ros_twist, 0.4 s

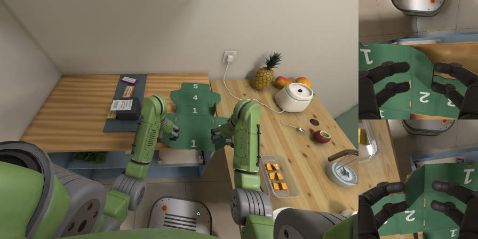R 450 -157 55, 0 13 -99, -6 99 13, 39, tips 18 -27 129, 18 28 130, -18 28 130, -18 -27 129. L 433 118 54, 2 -13 -99, -6 99 -13, 35, tips 18 31 130, 18 -21 128, -18 -21 128, -18 29 129. Base. Head 8 56. Camera 100 11 722, 56 8 -83, 14 -99 0

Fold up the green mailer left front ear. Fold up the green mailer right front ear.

right_twist: {linear: {x: -0.005, y: 0.113, z: 0.036}, angular: {x: 0.12, y: 0.02, z: 0.00}}
right_gripper: {position: 0.035}
right_thumb: {thumb_x: 0.000, thumb_y: -0.001, thumb_z: 0.004}
right_index: {index_x: 0.000, index_y: 0.000, index_z: 0.000}
right_middle: {middle_x: 0.000, middle_y: 0.000, middle_z: 0.000}
right_ring: {ring_x: 0.000, ring_y: -0.005, ring_z: 0.003}
left_twist: {linear: {x: 0.008, y: -0.114, z: 0.035}, angular: {x: -0.10, y: 0.00, z: 0.00}}
left_gripper: {position: 0.031}
left_thumb: {thumb_x: 0.000, thumb_y: -0.009, thumb_z: 0.000}
left_index: {index_x: 0.000, index_y: 0.000, index_z: 0.000}
left_middle: {middle_x: 0.000, middle_y: 0.000, middle_z: 0.000}
left_ring: {ring_x: 0.000, ring_y: -0.006, ring_z: 0.000}
cmd_vel: {linear: {x: 0.000, y: 0.000}, angular: {z: 0.000}}
head: {pan: 0.00, tilt: 0.00}
